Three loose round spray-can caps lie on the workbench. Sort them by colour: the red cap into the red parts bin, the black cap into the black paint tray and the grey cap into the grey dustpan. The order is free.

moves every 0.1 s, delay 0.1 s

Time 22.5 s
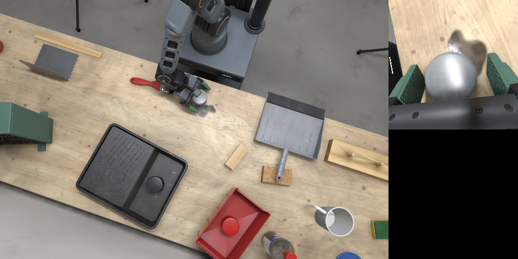C581 R508787322565568466453501412094e500678371

hold
R500500500500500500465
hold
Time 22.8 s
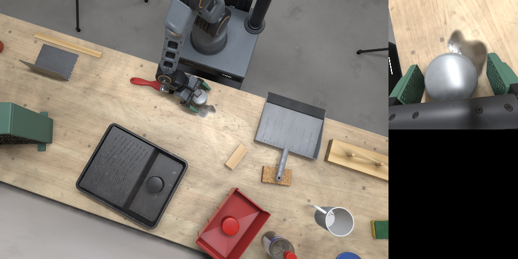C581 R508787322565568466453501412094e500678371

hold
hold
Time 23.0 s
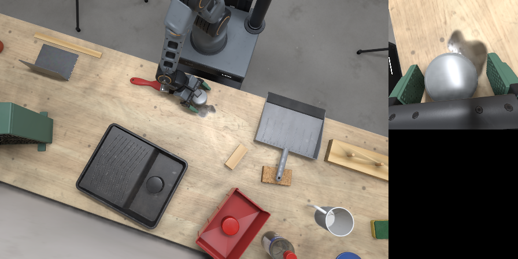C581 R508787322565568466453501412089e500678371

hold
hold
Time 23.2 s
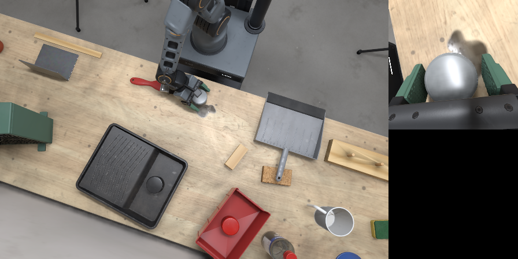C581 R508787322565568466453501412071e500678371

hold
hold
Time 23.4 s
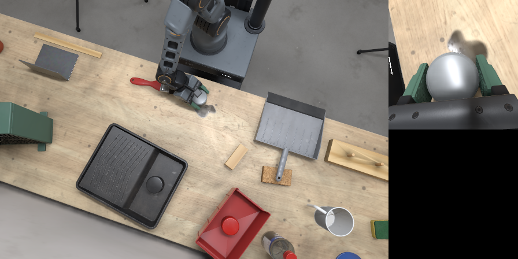C581 R508787322565568466453501412063e500678371

hold
hold
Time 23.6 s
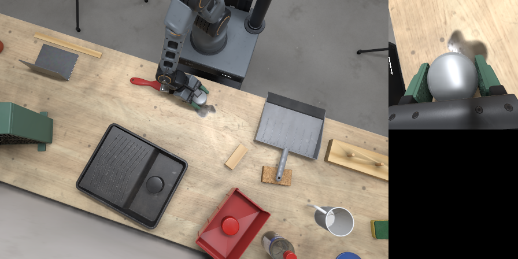C581 R508787322565568466453501412062e500678371

R505489497500500500497
R512477494500499500497
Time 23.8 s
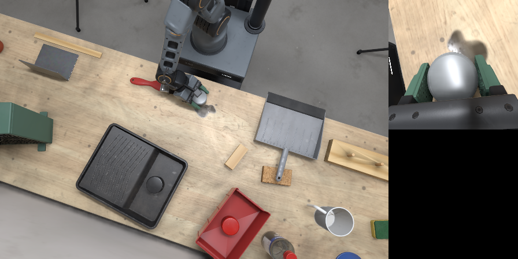C581 R509785322565568466453501412062e501677372

R518473493500498500500
R520474492
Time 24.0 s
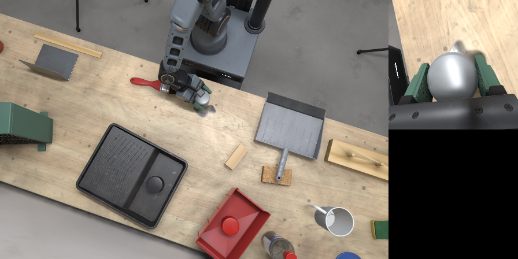C581 R513779320565568467454501411061e506675377

R520478492
R519484493
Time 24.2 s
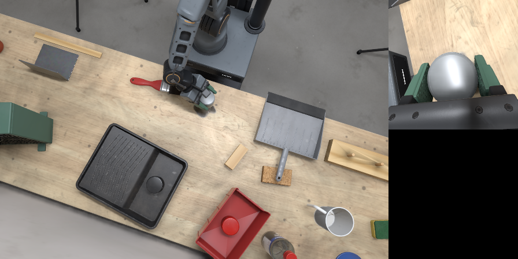C581 R517774318565569467454501411061e511674382

R512492495
R504497498
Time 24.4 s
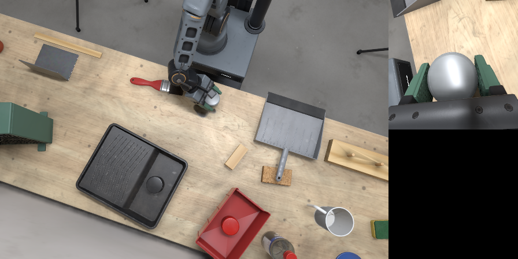C581 R520772317565569467454501411061e512674384

R500499500
R499500501499499500500
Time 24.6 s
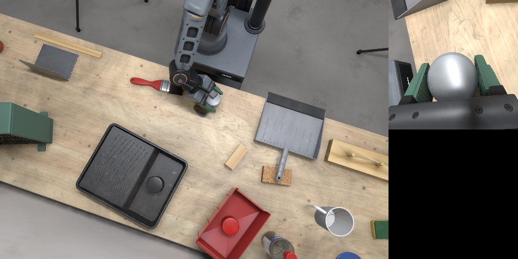C581 R520772317565568467454501411061e512673384

R500500500
hold
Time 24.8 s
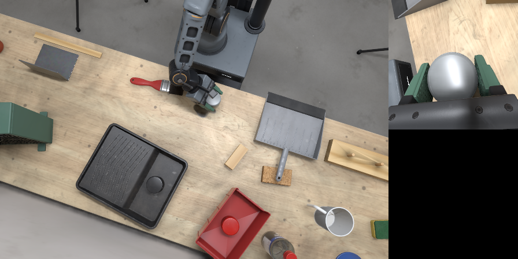C581 R520772317565568467455500411061e512674384

R502500499
R512498495
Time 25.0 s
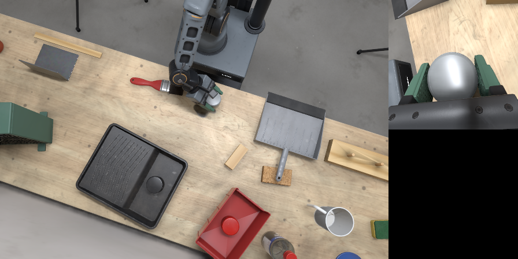C581 R521772317565568467455500411061e512674384

R525497491
R537495487501501500500
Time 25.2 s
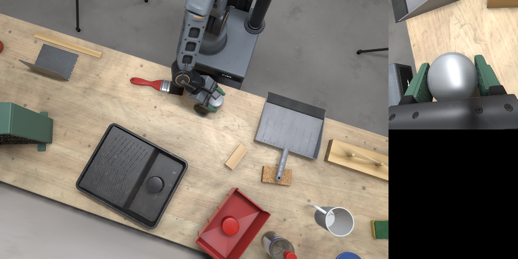C581 R526771315565568467455500411061e513673384

R544494486501502500500
R548494485500502500500
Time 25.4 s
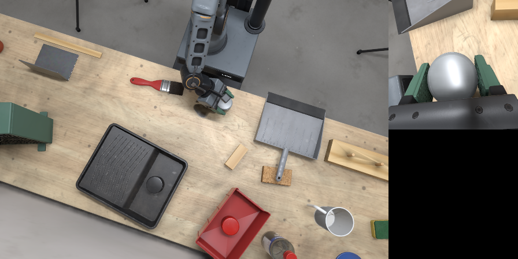C581 R536770311565569467454501411061e515673385

R550493485499503499500
R550494485499503499500
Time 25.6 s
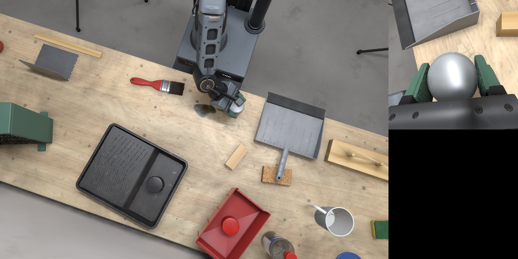C581 R547769308564569465452500412061e516673384

R550494485500503499500
R550496485500504499500
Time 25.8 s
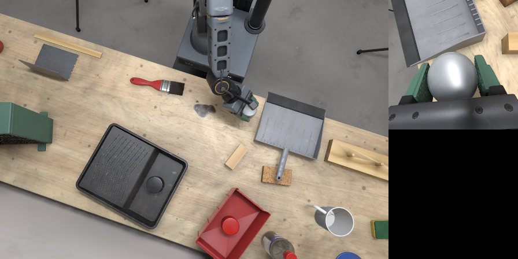C581 R558767304563568464450500413061e517674382

R550498486499504499500
R550502486499503499500
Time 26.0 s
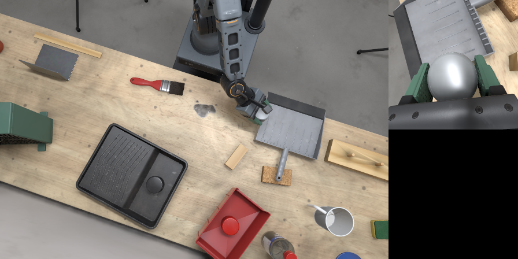C581 R569767301562568462448500415061e520674379

R549506486500502499500
R543513487500502499500
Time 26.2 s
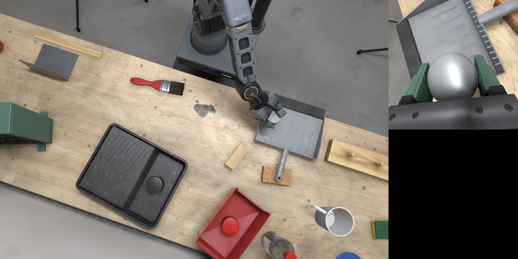C581 R578768299562568461447500415061e522675376

R537519489
R529523491
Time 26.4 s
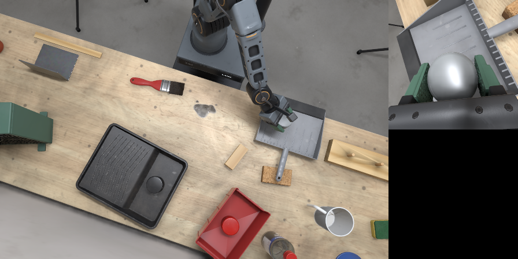C581 R589773295562567460445500416061e529678367

R522525493500500500500
R515523495
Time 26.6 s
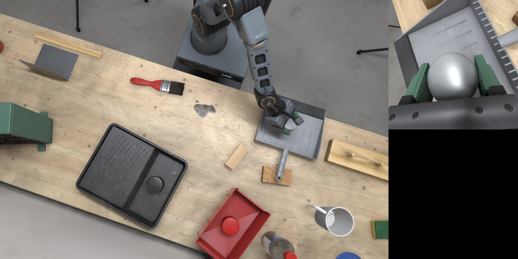C581 R594778294562568460445501416061e534681362

R511520496
R508516497
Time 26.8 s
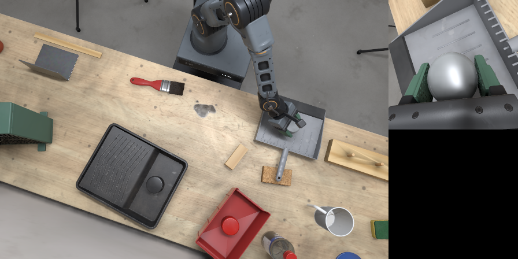C581 R597783293562568460445501416061e537683359

R505512498500500500533
R502507500
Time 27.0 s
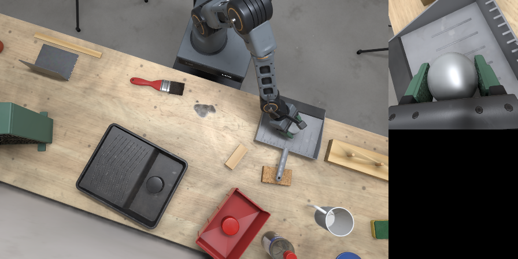C581 R598786292562568460445501416061e538685357

R500502500
hold
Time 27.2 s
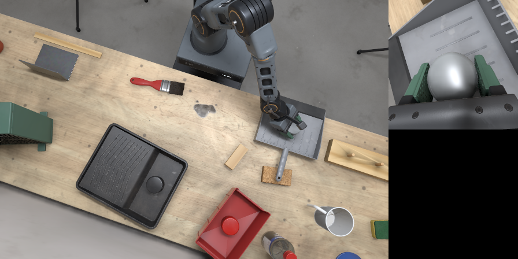C581 R598786292562568460445501416061e539685356

hold
hold
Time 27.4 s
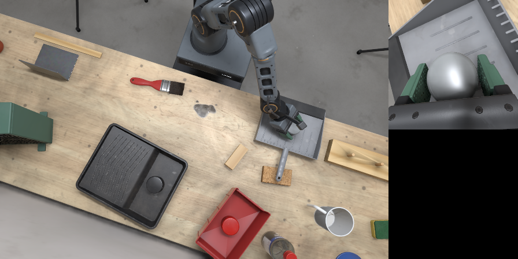C581 R598786292562568460445501416078e539685356

hold
hold
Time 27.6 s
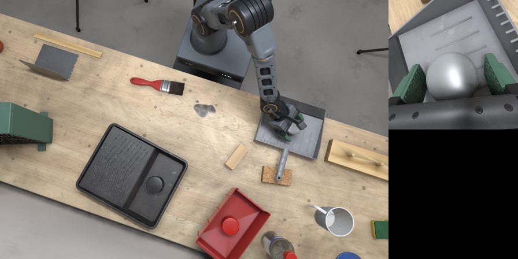C581 R598786292562568460445501416094e539685356

hold
hold
R495490504500499501500
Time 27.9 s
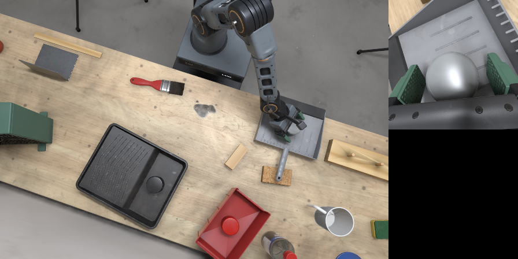C581 R598786292562568460445501416094e539685356

R489479508500498501500
R482471512500498500500
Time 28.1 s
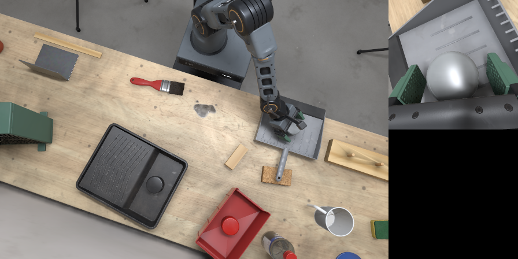C581 R597783293562568461446500416094e536682360

R477468513
R475466515
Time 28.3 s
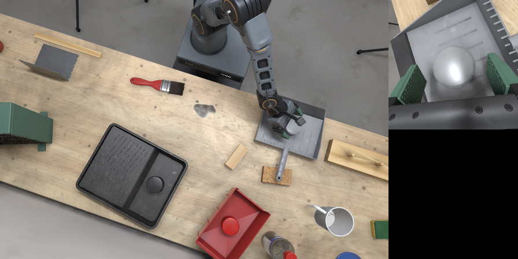C581 R592776296562568461447500415094e530678367

R476467516
R478470514
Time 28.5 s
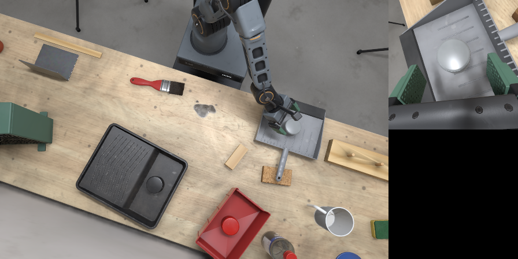C581 R586769300562568461447500415094e525675375

R480474512
R483478511500501500500
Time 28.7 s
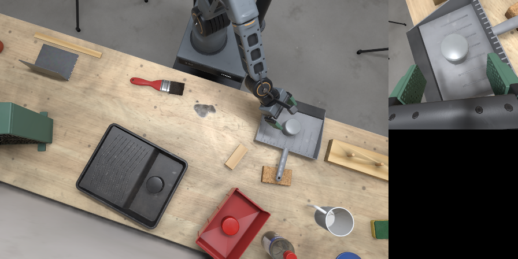C581 R583764302562568461447500415094e522674379

R487483509
R493491505
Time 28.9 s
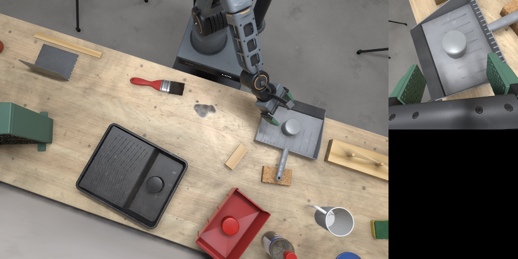C581 R578758305562568461447500415094e518673388

hold
hold
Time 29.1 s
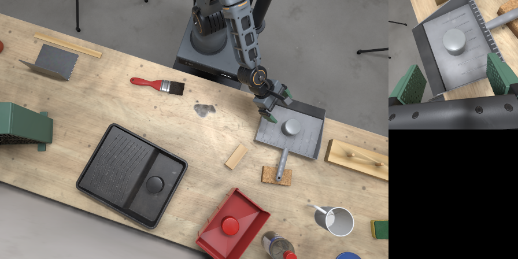C581 R577756306562568461446500416094e517673389

hold
hold
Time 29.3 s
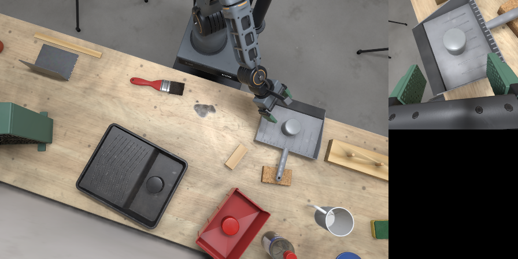C581 R577756306562568461447500415094e517673389

hold
hold
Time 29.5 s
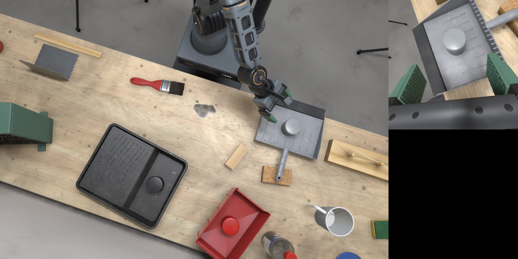C581 R577756306562568461447500415094e517673389

hold
hold
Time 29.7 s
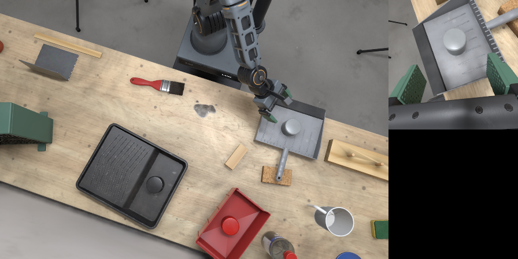C581 R577756306562568461447500415094e517673389

hold
hold
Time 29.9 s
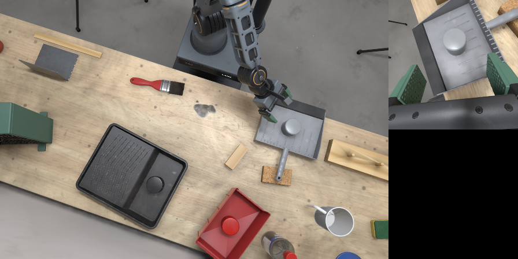C581 R577756306562568461447500415094e517673389

done
